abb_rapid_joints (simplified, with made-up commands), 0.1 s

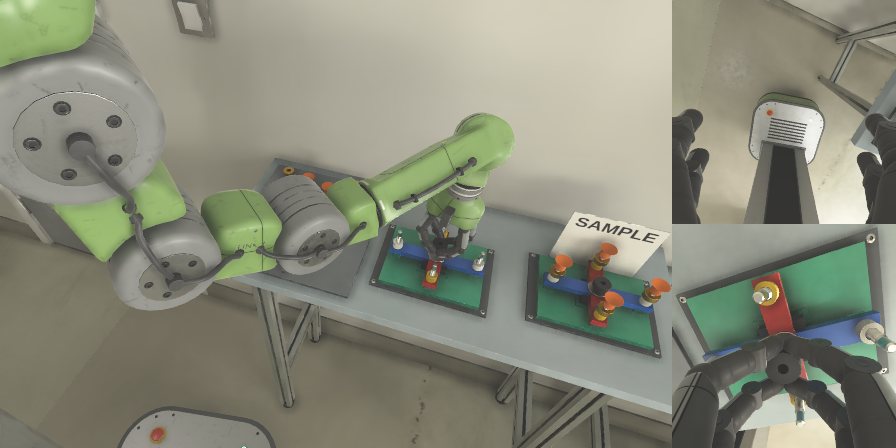R joints 50 5 51 42 140 125 -157, 399 -552 79, 2 6 -100, -43 -90 -7, 0, tips 19 -8 145, 18 8 145, -18 7 144, -18 -8 145. L joints -17 -35 84 64 118 150 -125, 415 94 168, 0 0 -100, 17 -98 0, 126, tips 18 74 147, 18 -74 147, -18 -74 147, -18 74 147. Torso joints 816. Base. Camera -157 -431 721, 67 10 -74, 15 -99 0
T_ROB_R: MoveAbsJ [49.8,5.4,50.8,42.2,139.8,124.7,-157.4], v10, fine, tool0;
T_ROB_R: g_MoveTo 0.0;
T_ROB_R: Set_thumb [19.3,-7.7,145.1];
T_ROB_R: Set_index [18.4,8.0,144.6];
T_ROB_R: Set_middle [-18.4,7.0,144.2];
T_ROB_R: Set_ring [-18.4,-7.8,144.6];
T_ROB_L: MoveAbsJ [-17.1,-34.7,84.0,64.2,118.3,149.8,-124.6], v10, fine, tool0;
T_ROB_L: g_MoveTo 126.1;
T_ROB_L: Set_thumb [18.4,74.0,146.6];
T_ROB_L: Set_index [18.4,-74.1,146.5];
T_ROB_L: Set_middle [-18.4,-74.1,146.5];
T_ROB_L: Set_ring [-18.4,74.1,146.5];
Set_torso [816.3];
Set_base [0.0,0.0,0.0];

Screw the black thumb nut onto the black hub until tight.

T_ROB_R: MoveAbsJ [49.8,5.6,50.3,42.2,140.1,124.1,-157.0], v20, fine, tool0;
T_ROB_R: Set_thumb [18.7,-0.5,142.0];
T_ROB_R: Set_index [18.4,-4.6,138.8];
T_ROB_R: Set_middle [-18.4,-4.2,138.9];
T_ROB_R: Set_ring [-18.4,4.5,138.8];
